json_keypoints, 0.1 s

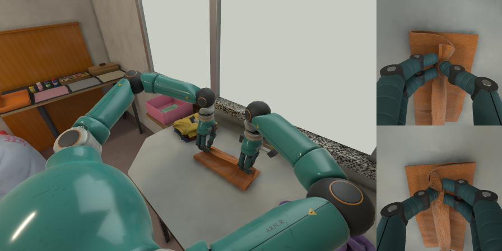R 558 -76 63, 0 2 -100, -100 -9 0, 2, tips 0 -9 144, 12 10 146, -12 9 146. L 531 113 60, 0 0 -100, 99 11 0, 1, tips 0 9 144, 12 -10 145, -12 -9 145. Base. Camera 106 -339 598, 49 67 -56, 77 -64 -8
{"right": {"points": [558.5, -78.2, 182.8, 569.1, -74.7, 62.8, 547.5, -76.8, 62.8], "thumb": [0.0, -9.3, 144.2], "index": [11.5, 9.5, 145.6], "middle": [-11.5, 9.4, 145.7]}, "left": {"points": [531.0, 112.8, 180.3, 542.0, 114.0, 60.4, 520.9, 111.6, 60.3], "thumb": [0.0, 8.9, 143.6], "index": [11.5, -9.8, 145.3], "middle": [-11.5, -9.1, 145.5]}, "base": [0.0, 0.0, 0.000]}

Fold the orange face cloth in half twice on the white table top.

{"right": {"points": [563.5, -77.4, 176.8, 573.2, -74.1, 56.8, 553.3, -76.0, 56.8], "thumb": [0.0, -2.9, 141.5], "index": [11.5, 4.7, 143.8], "middle": [-11.5, 4.4, 143.8]}, "left": {"points": [533.2, 112.8, 173.3, 543.6, 113.8, 53.4, 523.8, 111.6, 53.3], "thumb": [0.0, 3.3, 141.3], "index": [11.5, -4.8, 143.3], "middle": [-11.5, -4.7, 143.8]}, "base": [0.0, 0.2, 0.000]}
